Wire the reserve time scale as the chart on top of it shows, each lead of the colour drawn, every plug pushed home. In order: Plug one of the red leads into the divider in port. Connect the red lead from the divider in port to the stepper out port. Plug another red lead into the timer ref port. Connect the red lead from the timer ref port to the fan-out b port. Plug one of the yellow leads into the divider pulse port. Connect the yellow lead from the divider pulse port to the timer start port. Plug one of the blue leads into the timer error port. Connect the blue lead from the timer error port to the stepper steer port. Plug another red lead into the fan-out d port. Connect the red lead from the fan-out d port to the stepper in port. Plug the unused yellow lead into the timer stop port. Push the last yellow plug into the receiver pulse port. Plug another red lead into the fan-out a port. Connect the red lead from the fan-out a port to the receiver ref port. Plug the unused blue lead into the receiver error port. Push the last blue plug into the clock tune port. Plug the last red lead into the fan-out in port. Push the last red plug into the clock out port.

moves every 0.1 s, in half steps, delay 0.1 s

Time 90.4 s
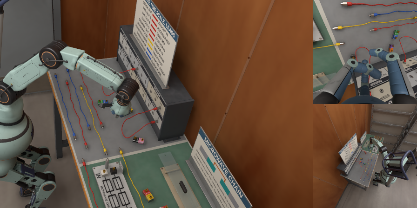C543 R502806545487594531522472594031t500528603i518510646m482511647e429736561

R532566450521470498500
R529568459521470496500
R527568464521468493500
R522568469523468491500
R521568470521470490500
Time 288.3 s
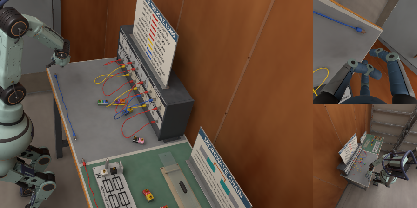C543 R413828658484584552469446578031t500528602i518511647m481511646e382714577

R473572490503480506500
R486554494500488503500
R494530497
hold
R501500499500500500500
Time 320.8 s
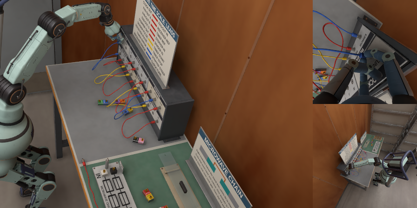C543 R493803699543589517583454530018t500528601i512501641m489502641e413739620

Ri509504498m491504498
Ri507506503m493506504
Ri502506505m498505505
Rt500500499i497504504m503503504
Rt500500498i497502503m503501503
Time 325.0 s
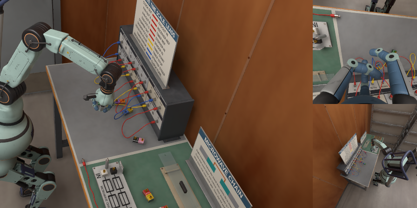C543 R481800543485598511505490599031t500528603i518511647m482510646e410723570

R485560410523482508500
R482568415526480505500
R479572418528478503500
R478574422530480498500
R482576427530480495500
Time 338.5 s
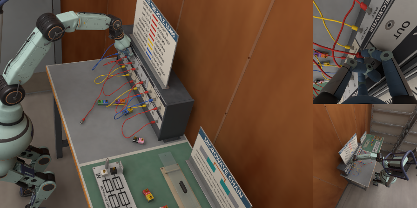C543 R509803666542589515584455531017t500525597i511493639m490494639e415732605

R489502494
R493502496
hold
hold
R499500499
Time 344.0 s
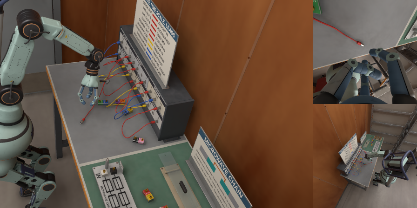C543 R462825583494590457485456411032t500529602i519510646m481510647e400719585

R489568483482530507500
R493562490486522506500
R497550494490512502500
R497528497494506500500
hold
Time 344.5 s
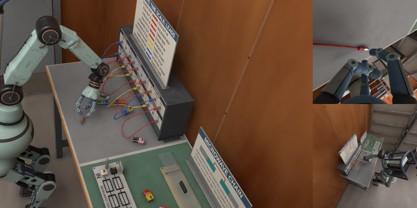C543 R459842579478582448468443424032t500529602i519510646m481510647e416728592

hold
R500500500
R500504500500498500500
R499514501500490500500
R496526501500484500500
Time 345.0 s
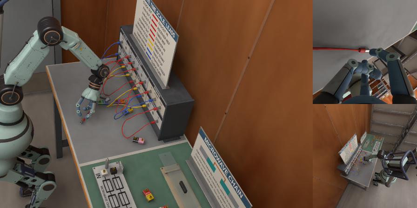C543 R459843579477582447468442425031t500528603i519510646m481510647e417729592

R497528500500484500500
R497524500501488499500
R500518500
R500512500500498500500
R500506500
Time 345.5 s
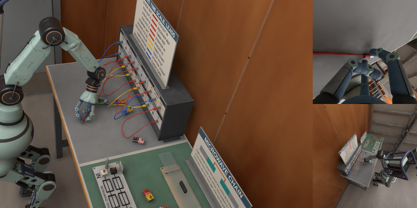C543 R459849579484582445476443422031t500528603i519510646m481510647e419730594

hold
Rm501500500
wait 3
R501498499m500499500
hold
hold
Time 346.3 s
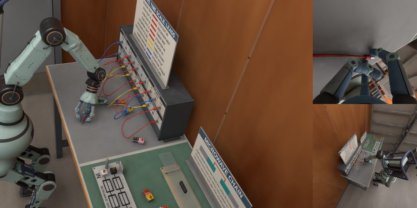C543 R459850579484582445476442422031t500528603i519510646m482511647e419731594

hold
Ri488493498m514492496
Ri482490490m518490490
Ri482490490m518490489
Ri482491489m517491488
Ri481495488m519494488
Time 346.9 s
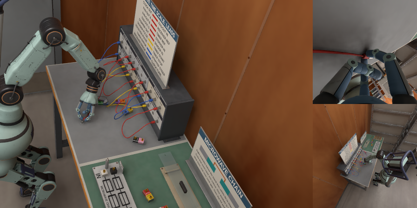C543 R459850579484582445476442422019t500528603i512504644m490503643e419730594

Ri480497488m520497488
hold
Ri481498489
Rt500500499
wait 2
R500488500503498500500
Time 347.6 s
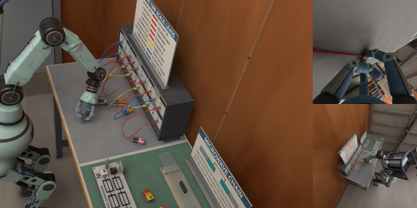C543 R459850579484582445476442422018t500528602i511502643m490502642e419730594

R500474503503496500500
R501456507507488499500
R503444514511478497500
R503438523516470496500
R503440531516468496500
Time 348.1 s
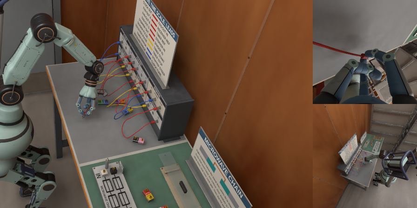C543 R459839581492586449486448416018t500528602i511502643m490501642e411725591

R506444537514466497500
R507450541513464498500
R509454545511464497500
R509458548511464497500
R509462551510464498500
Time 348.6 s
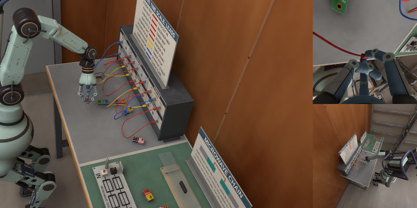C543 R462825592510591460514459410018t500528602i511502643m490501642e395718585

R510466552508464500500
R510470552507464499500
R510470555507462499500
R510472555506462500500
R510476555506462500500
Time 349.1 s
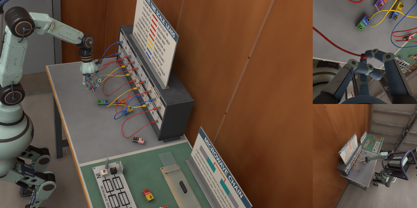C543 R465816607523593473544465417018t500528602i511502643m490501642e388716582

R512476559504462499500
R512476559504462499500
R512478559503464500500
R512480562501462499500
R513482564501462499500
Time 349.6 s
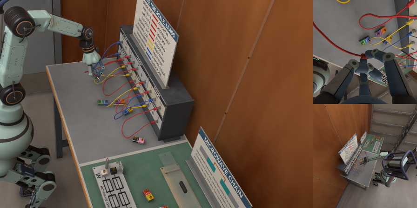C543 R469810624531594485570466437018t500528602i511502643m490501642e388716583

R512482562501462499500
R513482564501462496500
R513482564501464496500
R515482565500462497500
R516482566500462494500
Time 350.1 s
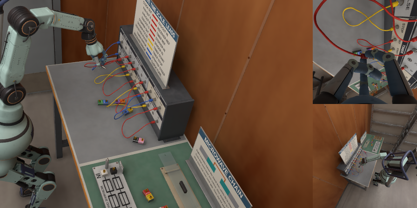C543 R473805642537593497587464466018t500528602i511502643m490501642e391717586

R515482568500462494500
R515482568499462493500
R518484568499464493500
R519484569499464493500
R522486572498462490500
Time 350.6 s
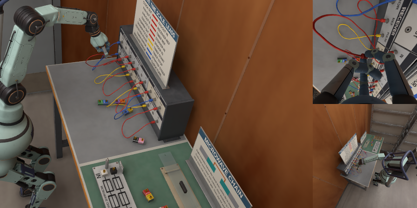C543 R477800661541591509591459499018t500528602i511502643m490501642e396719592

R523490571498462490500
R530500569496464490500
R540510565493466490500
R546520548494474492500
R544522526496484496500
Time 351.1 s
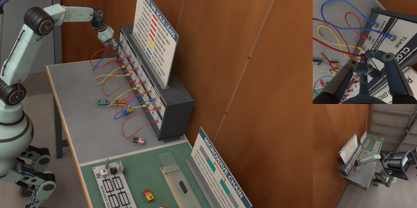C543 R486800679543588519583453531018t500528602i511502643m490501642e403725602

R535516515497492497500
R526508511
R513504504
R503502500501500499500
hold
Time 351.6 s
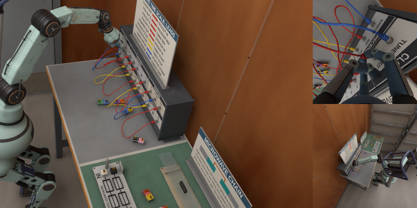C543 R494803682544588519580452536018t500528602i511502643m490501642e409730608

R500498500
hold
R500500500
hold
hold
R506500503
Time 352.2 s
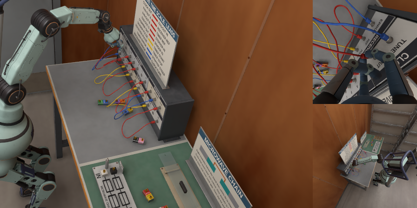C543 R494803682544587520580452536018t500528602i511502643m490501642e409729608

R514500506500500503500
R516500507
R514500506
R511498506
R511498506499500501500
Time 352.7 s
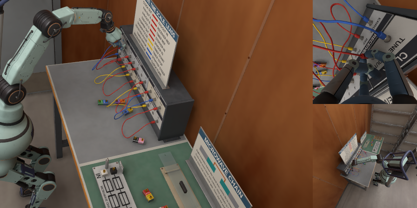C543 R496803684543588520581453536017t500528602i511502642m489501642e411731610

R514500506
R516502507
R513502504
R509502503
hold
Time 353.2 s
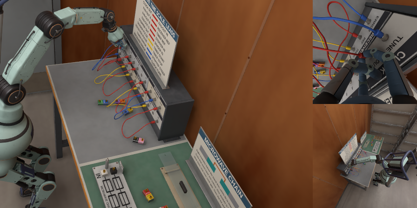C543 R498802685542589519581454536018t500528602i511498641m490497641e413733611

hold
hold
hold
hold
hold
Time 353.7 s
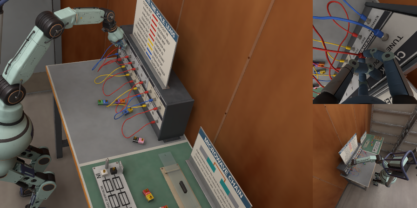C543 R498802685542589519581454536018t500528602i511498641m490497641e413733611

hold
R509500503
R513500504
R516502504
R517502506
R516502507
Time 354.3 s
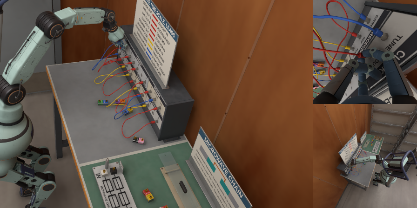C543 R499802685542589519581454536018t500528602i511496640m490495640e413734612

R514504506
R516504507
R518502507
R516502507
R514500506t500499497
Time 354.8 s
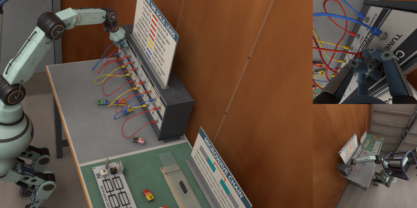C543 R501803685542589519581454536019t500528601i511494639m490494639e415735613

R516500507t500498496
R514500506
R504502501t500500501
R496502496
R490502493
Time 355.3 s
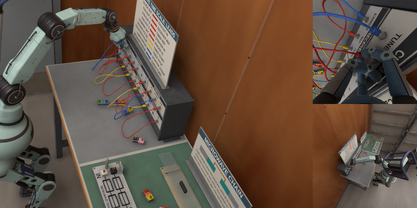C543 R501803686542589519581454536018t500526597i511493639m490493639e415735613

R489502494
R491502497
hold
R499500499
hold
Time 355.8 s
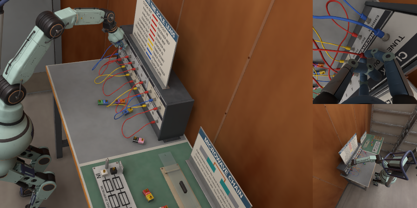C543 R499803685542589519581454536016t500527599i511501642m490501642e413733611

Rt500501503i500503498m499503499
Ri508505499m492505499
Ri508505499m491505499
Ri509504498m491504498
Ri506505502m492506503
Rt500500499i501504505m498504505
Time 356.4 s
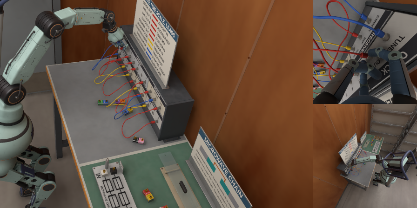C543 R499803684542589519581453536029t500528602i520506640m482506640e413733611

Ri496502504m502502504
Ri496501503m503501503
Ri498501502m502501502
hold
Rt500500501
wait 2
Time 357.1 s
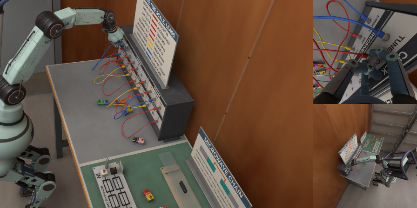C543 R499803684542589519581453536031t500528602i519511646m482510646e413733611

R491486497
R480472492
R463456483
R449446475500502500500
R436440471499504501500
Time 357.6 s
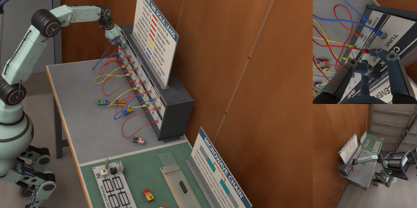C543 R493796682543588519581453536031t500528602i518511646m482510647e409730608

R426438470
R421442467499502501500
R418444464
R415448461
R415452461
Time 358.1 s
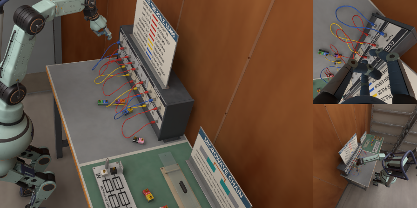C543 R472780673543588518582453534031t500528602i518511646m482510647e395719594

R413454463
R413456463499498501500
R420462464500496500500
R432470469
R460482483
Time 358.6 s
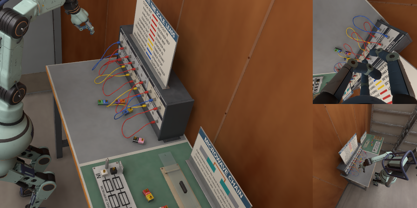C543 R449769663544588519581452535031t500528602i518511646m482510647e383714576

R487494496
hold
hold
hold
hold
hold
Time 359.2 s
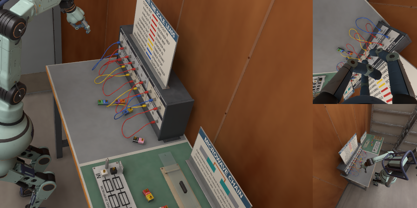C543 R446767662543588519581453536031t500528602i518511646m482510647e381714572

hold
hold
hold
hold
hold
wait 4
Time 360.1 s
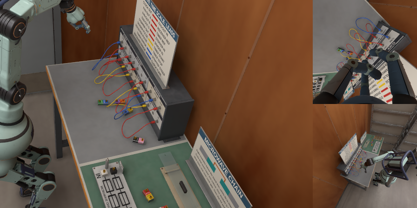C543 R446767662543588519581453536031t500528602i518511646m482510647e381714572

hold
hold
hold
hold
hold
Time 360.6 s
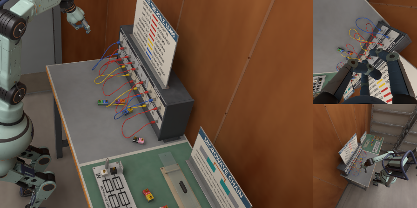C543 R446767662543588519581453536031t500528602i518511646m482510647e381714572

done
